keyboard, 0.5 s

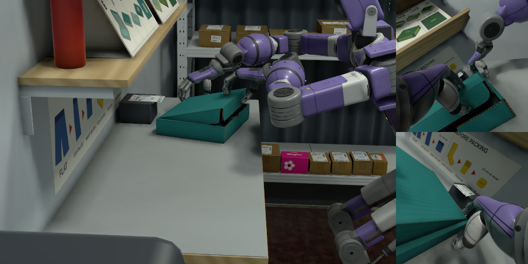R -14 615 2108, -24 97 -8, -92 -25 -29, 56, tips 15 11 124, 21 83 125, 4 82 125, -13 83 121. L 130 553 1972, -45 88 17, 82 48 -32, 42, tips 15 -18 124, 21 -75 125, 4 -74 125, -12 -75 122. Base. Camera 655, 0 33 94, 100 -1 0

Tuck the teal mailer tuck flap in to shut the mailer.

R> x4 L> w1 x15 thumb 0 -1 0
